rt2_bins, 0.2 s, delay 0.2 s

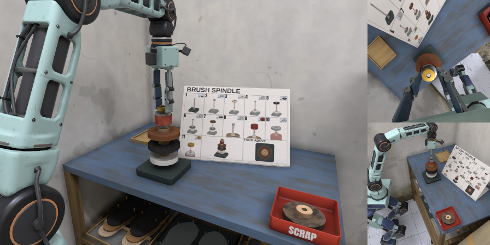R 476 217 246, 0 0 -100, -3 -100 0, 48. Base. Camera 22 -424 443, 61 72 -31, 76 -65 0

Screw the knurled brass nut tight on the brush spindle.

0 128 128 128 128 128 207 166 128 128 128
